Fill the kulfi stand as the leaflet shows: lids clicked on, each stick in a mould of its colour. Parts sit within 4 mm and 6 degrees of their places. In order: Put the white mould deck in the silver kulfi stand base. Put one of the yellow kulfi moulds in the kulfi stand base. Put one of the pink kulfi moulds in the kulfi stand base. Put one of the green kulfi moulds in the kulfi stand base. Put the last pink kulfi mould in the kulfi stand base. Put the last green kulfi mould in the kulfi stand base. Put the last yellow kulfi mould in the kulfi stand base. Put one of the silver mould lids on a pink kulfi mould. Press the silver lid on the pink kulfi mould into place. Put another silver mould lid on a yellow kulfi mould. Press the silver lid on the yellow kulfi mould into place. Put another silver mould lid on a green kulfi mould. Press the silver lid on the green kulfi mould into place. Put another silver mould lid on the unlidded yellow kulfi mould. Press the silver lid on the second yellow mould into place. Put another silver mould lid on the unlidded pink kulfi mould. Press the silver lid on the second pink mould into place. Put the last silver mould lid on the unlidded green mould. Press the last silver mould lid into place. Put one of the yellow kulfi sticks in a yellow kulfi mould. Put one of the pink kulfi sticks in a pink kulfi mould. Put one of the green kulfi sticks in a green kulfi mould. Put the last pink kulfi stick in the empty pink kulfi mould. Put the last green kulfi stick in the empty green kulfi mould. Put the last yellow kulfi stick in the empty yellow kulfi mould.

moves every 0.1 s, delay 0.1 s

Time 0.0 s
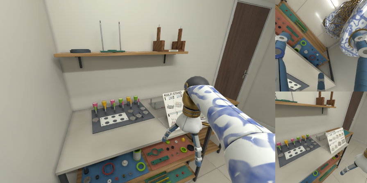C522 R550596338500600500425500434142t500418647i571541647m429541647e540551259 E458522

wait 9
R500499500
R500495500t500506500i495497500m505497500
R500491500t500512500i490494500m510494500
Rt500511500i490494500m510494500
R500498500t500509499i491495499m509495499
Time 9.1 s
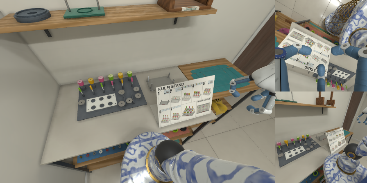C550 R595582306502600500403502478047t500469633i527516632m473516632e549540242 E486550

R471493559500501489500
R459497572502501487500
R446504581504500487500
R430514588505499488500
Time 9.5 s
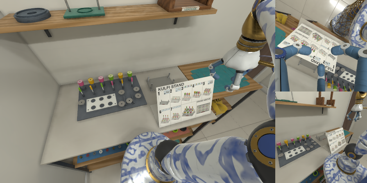C550 R584580330517599500404517479047t500469633i528516632m473516632e543535256 E486550

R414527587506497490500
R398542583507496492500
R388557570506496496500
R381571554505495500500e454517553
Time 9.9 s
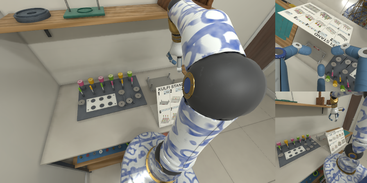C550 R548591367533594507408534478047t500469633i528516632m472516632e528534282 E486550

R378582536504495503500e455522548
R384585515502497506500e457526540
R392586497500498508500e458529534
R405581483498499508500e463530527
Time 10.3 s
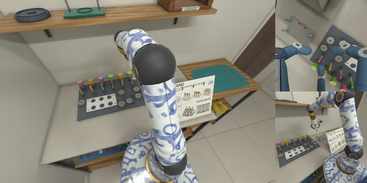C550 R498625384531594512409533474047t500469633i528516632m472516632e507544304 E486550

R421572474497501508500e469527520
R437560471497501508500e474524515
R452547474497501507500e481519510
R469531480497501505500e488513507
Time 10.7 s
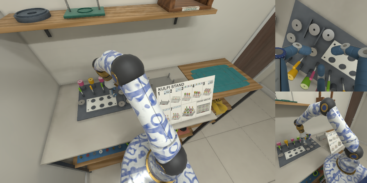C550 R462656375522597508406524474047t500469633i528516632m472516632e492557313 E486550

R485515489498501503500
hold
hold
R500499500
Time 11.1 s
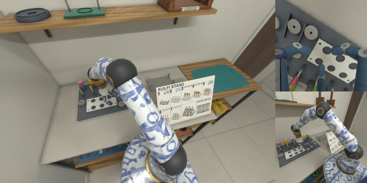C550 R453665370518598505405519474047t500469633i528516632m472516632e488561315 E486550

hold
R497501502
R489506505
R479512509
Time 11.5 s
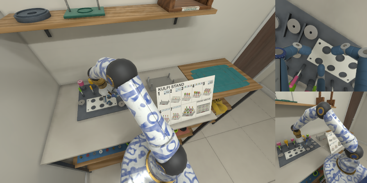C550 R453665370518598505405519474047t500469633i528516632m472516632e488561316 E486550

R470517514500500499500
R467519515
R467519515501499499500
R471516513
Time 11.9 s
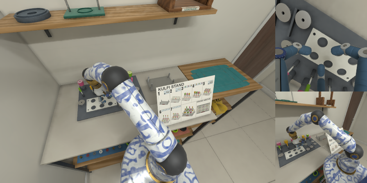C550 R441672375519598504405520474047t500469633i528516632m472516632e480573321 E486550

R477513510501500500500
R486509507
R494504503
R498500501
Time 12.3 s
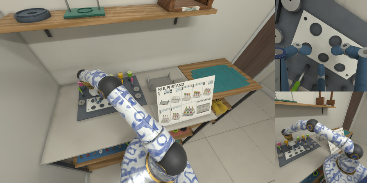C550 R432677379520598505406521474047t500469633i528516632m472516632e474587324 E486550

hold
hold
R498512500
R496524499500499500500
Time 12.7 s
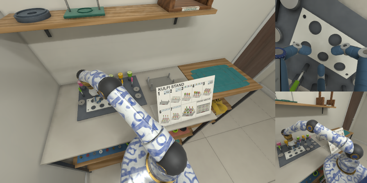C550 R431677380520598505406521474047t500469633i528516632m472516632e473587324 E486550

R497526499
R499521499
R500514500
R500509500
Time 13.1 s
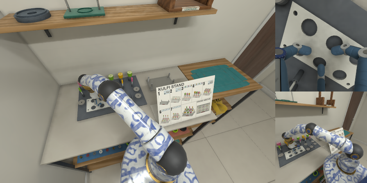C550 R430687380520598505406521473047t500469633i528516632m472516632e471594325 E486550

R501506500
R500503500
hold
R500500500
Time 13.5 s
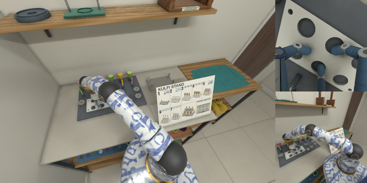C550 R430690380520598505406521473047t500469633i528516632m473516632e471595325 E486550

Rm500500501
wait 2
Ri499499501m501500501
Rt500504500i496498500m504498500
Ri496498500
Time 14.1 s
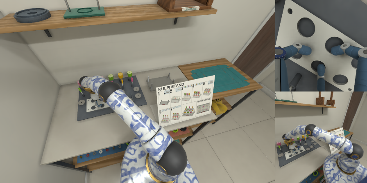C550 R430690380520598506406520473047t500469633i527516632m473516632e471595325 E486550

Ri496498500m504498500
Rt500505500i496498500m504498500
Rt500505500i496498500m504498500
Ri496497500m504498500
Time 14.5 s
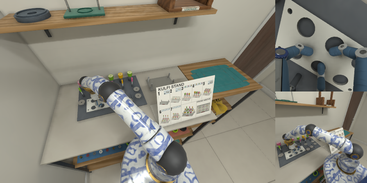C550 R430690380520598505406521473037t500473633i523513633m477513632e471595325 E486550

Rt500503500i501500500m504497500
Rt500503500i501501500m500501500
Rt500503500m500501500
Rt500503500
Rt500503500
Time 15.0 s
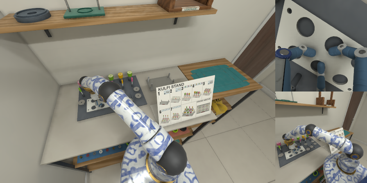C550 R430690380520598505406521473032t500479633i523513633m479512633e471595325 E486550

Rt500503500
Rt500503500
Rt500503500
Rt500503500
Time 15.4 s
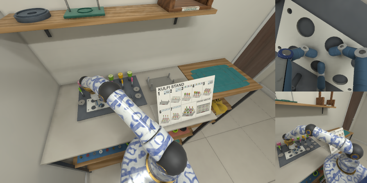C550 R430690380520598505406521473029t500483633i523513633m479512633e471595325 E486550

Rt500503500
Rt500503500
Rt500503500
Rt500503500
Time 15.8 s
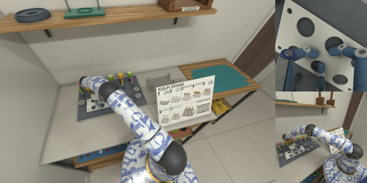C550 R430690380520598505406521473027t500487633i523513633m479512633e471595325 E486550

Rt500503500
Rt500504500
hold
Rt500504500
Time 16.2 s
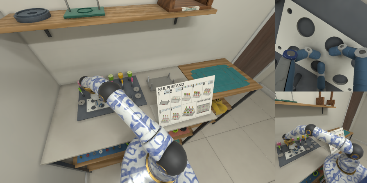C550 R430690380520598505406521473024t500490633i523513633m479512633e471595326 E486550

R500501500t500504500
Rt500501499i496498498m504497498
Rt500502498i492496496m508495496
Rt500500499i495497497m505497497
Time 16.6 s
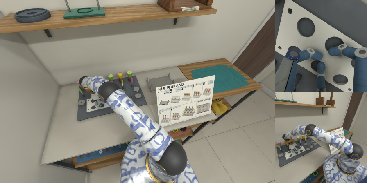C550 R430690380520598506406521473021t500495632i523513633m479512633e471595326 E486550

Rt500500499i494497497m506497497
Rt500500499i493498497m507498497
Rt500501499m507498496
Ri492498496m508498496
Rt500502499i491497496m509497495
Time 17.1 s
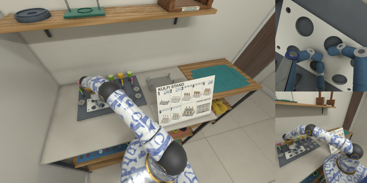C550 R430691380520598506406520473019t500496630i523510632m479509632e471595326 E486550

Ri490497495m510497495
Rt500502499
Rt500502499i489497494m511497494
Rt500502499i488497494
Rt500502499i487496493m512497493
Rt500501499m513496493
Rt500501499i486496493m514496492
Rt500501499i486497492
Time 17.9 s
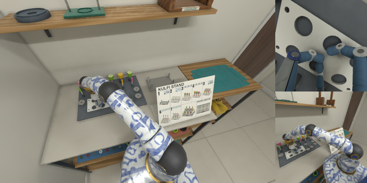C550 R430691380520598506406520473015t500499628i522508632m479507632e471595326 E486550

Ri486497492
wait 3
R500486500
R504472501
R520470504
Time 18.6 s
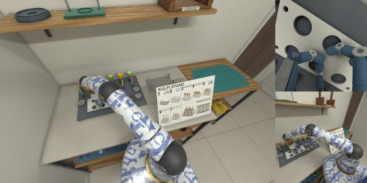C550 R430689380520598506406520473014t500500627i523507632m479506632e472594325 E486550

R537475508
R548481512
R552485512
R554487512
